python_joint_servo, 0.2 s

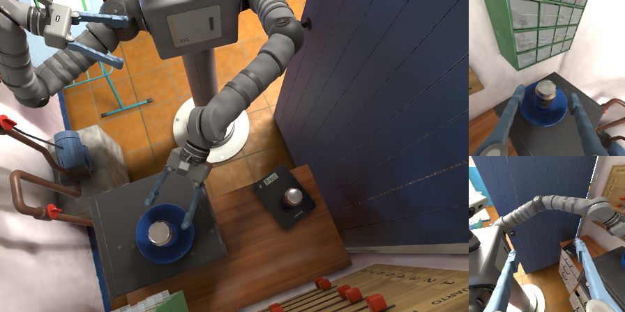R joints 77 60 -1 120 -82 108 -33, 293 -214 588, 25 88 -40, 97 -22 12, 124. L joints 117 0 -103 60 -90 40 12, 723 -209 460, 61 -62 -49, -71 -70 0, 95. Camera 862 -76 1255, -28 8 -96, 27 96 0
right.servo_j([1.337, 1.044, -0.015, 2.100, -1.430, 1.883, -0.580])
right.gripper.move(0.124)
left.servo_j([2.042, -0.005, -1.803, 1.042, -1.566, 0.701, 0.205])
left.gripper.move(0.095)

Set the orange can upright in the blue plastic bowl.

right.servo_j([1.338, 1.044, -0.017, 2.100, -1.431, 1.884, -0.580])
left.servo_j([2.111, 0.047, -1.773, 1.090, -1.534, 0.771, 0.169])
